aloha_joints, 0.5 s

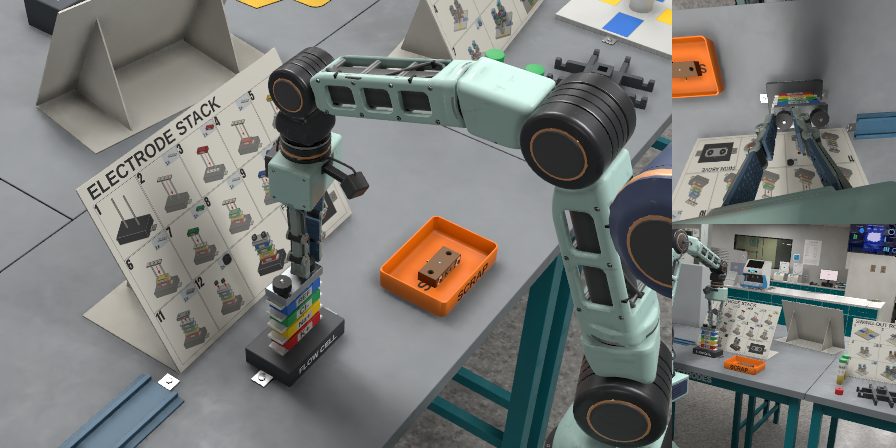R joints -18 12 -17 97 4 71 169, 480 28 164, 0 0 -100, -19 98 0, 25. Torso joints 256. Base. Camera -180 880 1182, 43 -61 -67, -81 -59 1
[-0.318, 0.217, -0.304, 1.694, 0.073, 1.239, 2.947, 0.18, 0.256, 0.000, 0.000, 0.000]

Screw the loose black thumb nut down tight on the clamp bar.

[-0.317, 0.210, -0.302, 1.674, 0.069, 1.266, 2.936, 0.30, 0.256, 0.000, 0.000, 0.000]
